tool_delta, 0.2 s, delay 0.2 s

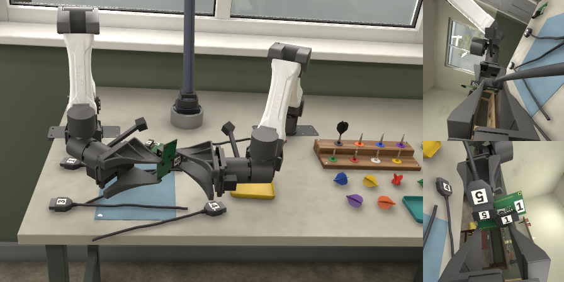R -70 575 892, 84 8 -54, 0 -99 -15, 54. L -21 574 946, -99 2 -10, 1 99 15, 36. Camera 1500, 4 49 87, 100 -8 0

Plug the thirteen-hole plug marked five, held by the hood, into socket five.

R501498499501498501490 L502501500499497498490
